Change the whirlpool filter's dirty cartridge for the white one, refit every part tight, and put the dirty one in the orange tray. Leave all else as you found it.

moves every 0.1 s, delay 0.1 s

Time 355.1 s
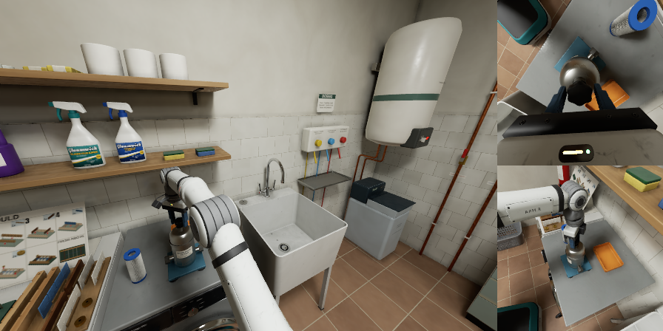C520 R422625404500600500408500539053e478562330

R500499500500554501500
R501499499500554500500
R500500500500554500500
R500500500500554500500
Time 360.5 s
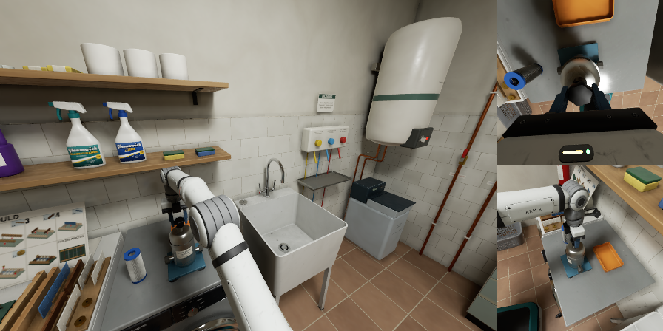C520 R422625404500600500593500538043e478562330

hold
hold
hold
hold
R501500499500512500500
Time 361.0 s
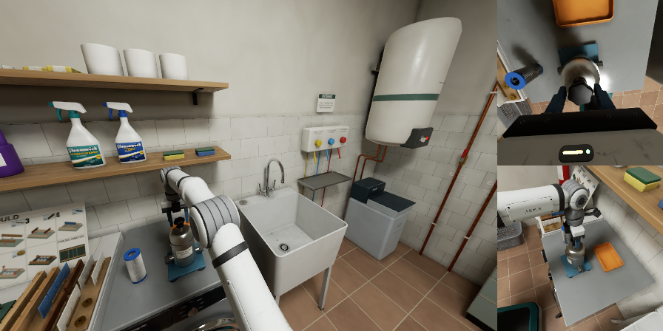C520 R422624404500600500593500538053e478562330

R500500499500534500500
R500500500500549500500
R500500500500553500500
R500500500500554500500
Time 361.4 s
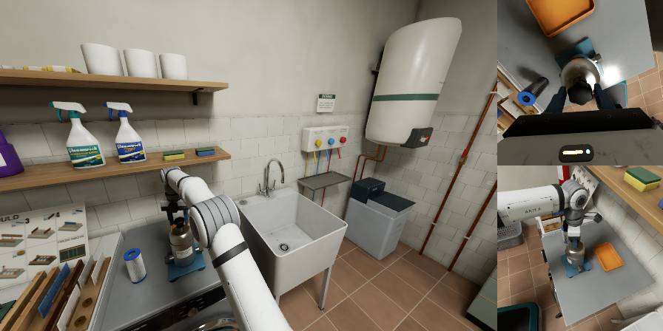C520 R422624404500600500600500495053e478562330

R500499499500554500500
R500500500500554500500
R500500500500554500500
R500500500500554500500
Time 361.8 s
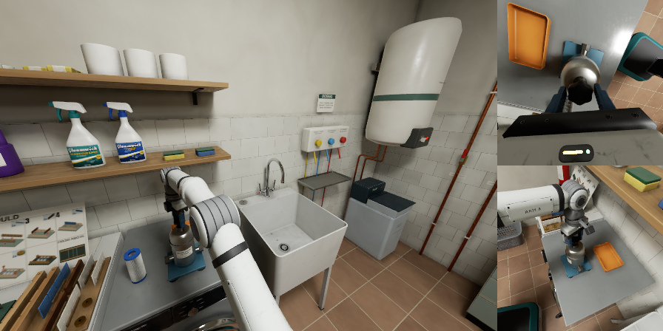C520 R422624404500600500565500424053e478562330

R500499500500554500500
R500499500500554500500
R501500500500554500500
R501500499500554500500
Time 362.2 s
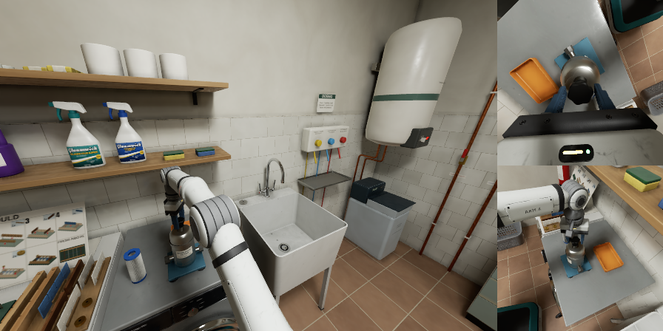C520 R422624404500600500488500401053e478562330

R500500499500554500500
R500500500500554500500
R500500500500554500500
R500499500500555500500
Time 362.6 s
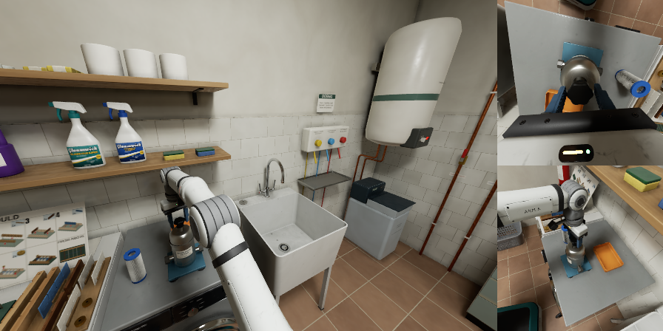C520 R422624404500600500419500441053e478561330

R500499500500555500500
R500500500500554501500
R500500500500554501500
R500499500500554500500
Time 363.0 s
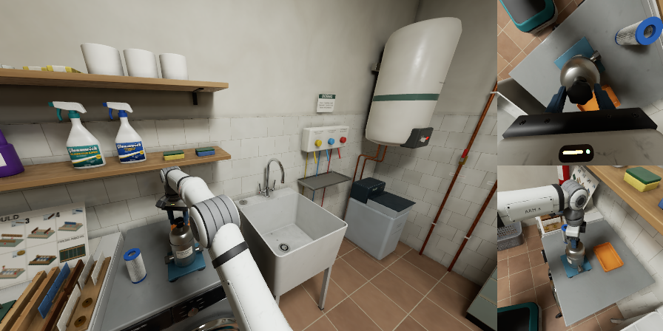C520 R422624404500600500402500520053e479561330

R500500500500554500500
R500500500500554500500
R501499499500554500500
R500500499500554500500
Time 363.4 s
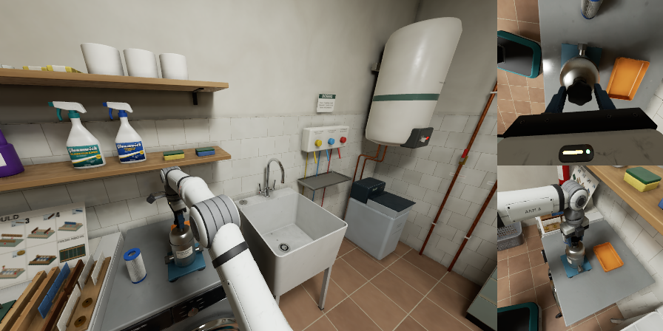C520 R422624404500600500448500585053e478562330

R500500500500554500500
R500500500500554500500
R500500500500554500500
R500500500500542500500
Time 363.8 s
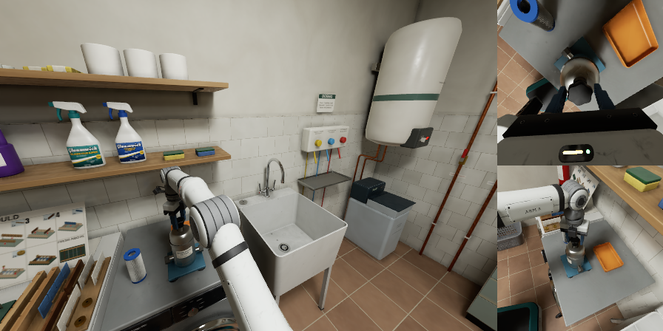C520 R422624404500600500527500596053e478562330

R500499500501520500500
hold
R500499499500500500500
hold
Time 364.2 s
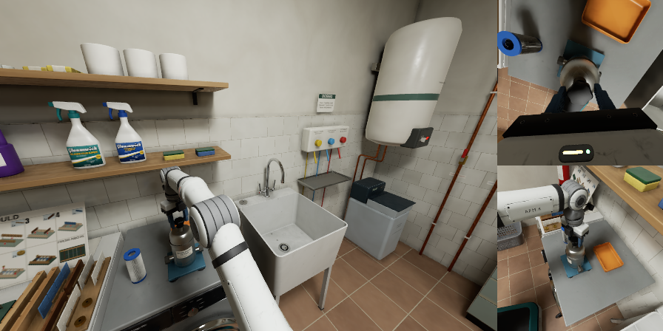C520 R422624404500600500561500579053e478561330

hold
hold
R500500500500500500460
R500500500500500500460
R500500500500500500460
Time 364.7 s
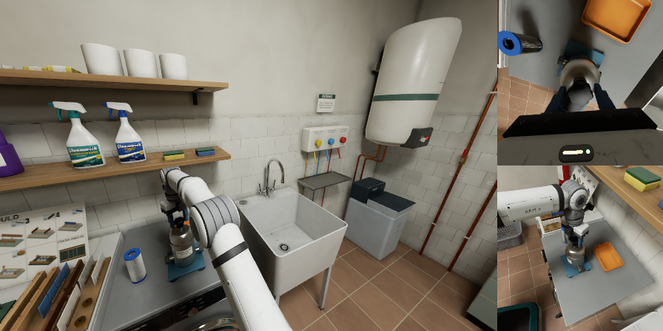C520 R422624404500600500561500579050e478562330

R500499500500500500460
R500499500500500500490
R500499500500500501490
R500499500500496501490
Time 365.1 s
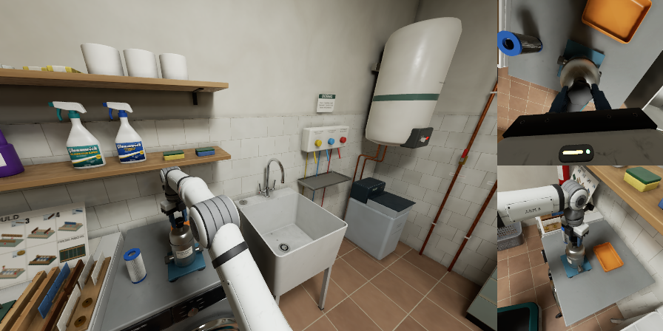C520 R422624404500600500561500579043e478562330

R500499500500477500500
R500499500500457500500
R500499500500448500500
R501499500500446500500
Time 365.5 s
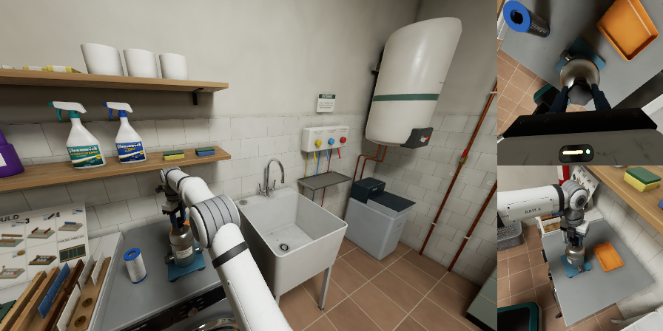C520 R422624404500600500522500598043e478562330

R501499500500446500500
R501499500500446500500
R501499500500446500500
R500499500500446500500
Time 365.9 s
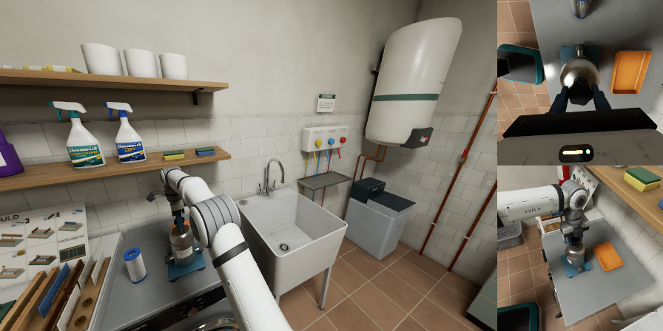C520 R422624404500600500435500576043e479561330

R500499500500445500500
R500499500500445500500
R500499501500446500500
R500499501500446500500
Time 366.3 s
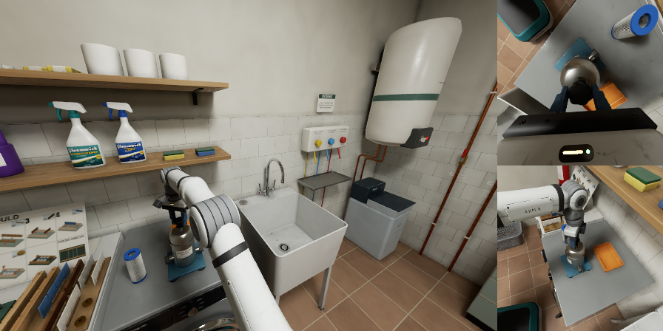C520 R422624404500600500401500514043e479561330

R500499501500446500500
R500499501501446500500
R500499501501446500500
R500499501500446500500
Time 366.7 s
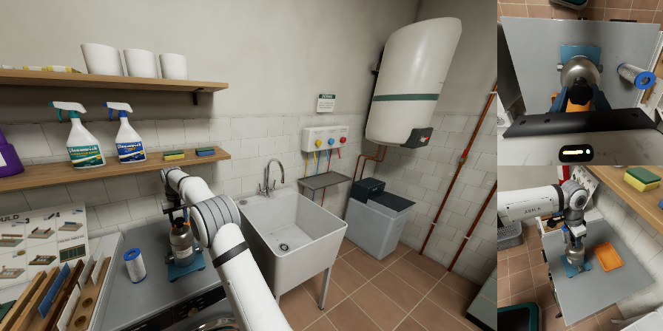C520 R422624404500600500422500437043e479561330

R500499500500445500500
R500499500501445500500
R500499500501446500500
R499499500500446500500
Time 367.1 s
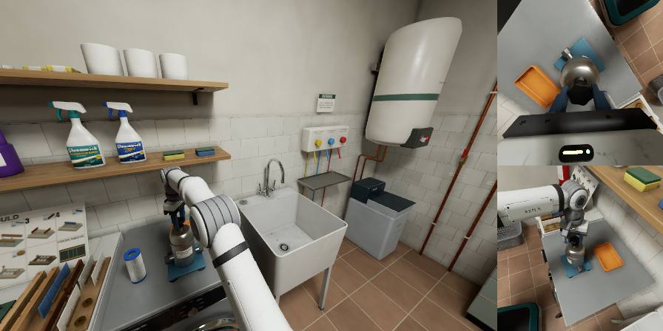C520 R422624404500600500494500400043e479561330

R499499500500446500500
R499499500501446500500
R500499500501446500500
R500499500500445500500
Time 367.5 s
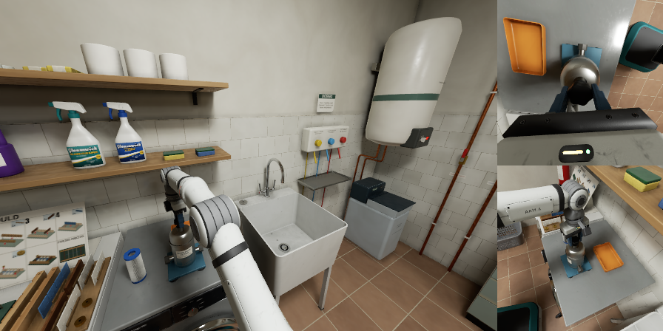C520 R422624404500600500575500434043e478562330

R500499500500445500500
R500499500500446500500
R500499500500446500500
R500499500500450500500
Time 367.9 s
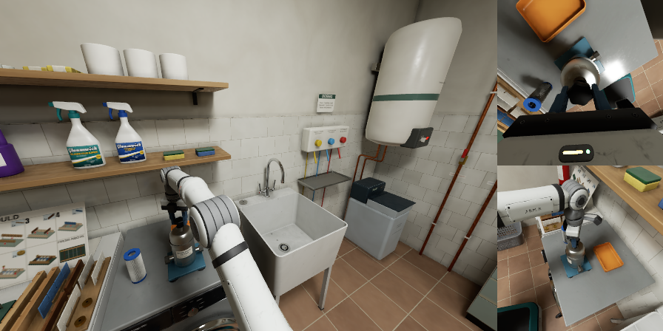C520 R422624404500600500600500501043e478562330

R500499500500469500500
R500499500500489500500
hold
hold
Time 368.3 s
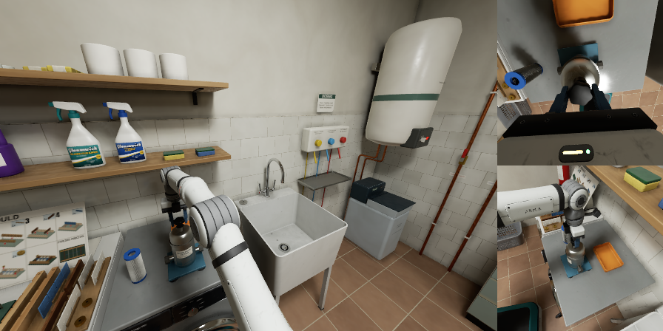C520 R422624404500600500592500538043e478562330

R500499500500500500510
hold
hold
hold
R500500499500503500500
